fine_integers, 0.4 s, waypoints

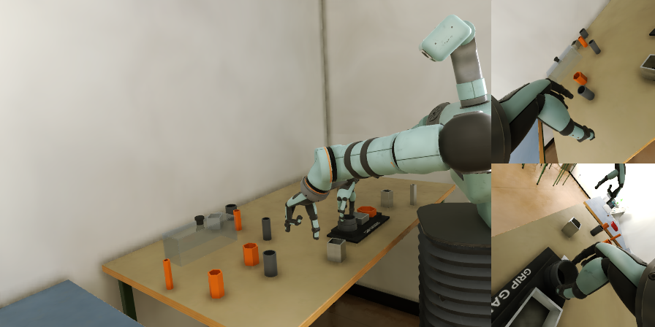R 409 -59 61, -1 0 -100, 42 91 0, 31, tips 13 10 104, 13 69 105, 5 38 53. L 496 291 149, 0 -1 -100, -89 46 0, 47, tips 13 1 105, 12 -80 105, 5 -37 62. Base. Camera 342 1154 507, 30 -93 -20, -95 -29 -8
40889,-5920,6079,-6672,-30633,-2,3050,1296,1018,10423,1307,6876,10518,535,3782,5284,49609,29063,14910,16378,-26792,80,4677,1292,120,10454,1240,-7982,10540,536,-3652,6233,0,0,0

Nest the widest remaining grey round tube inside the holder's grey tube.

40866,-5880,5402,-6676,-30688,92,1507,1341,1984,10336,1354,5879,10438,535,3783,5275,49605,29055,14917,16378,-26793,84,4694,1295,30,10456,1249,-7912,10539,537,-3640,6207,0,-12,2
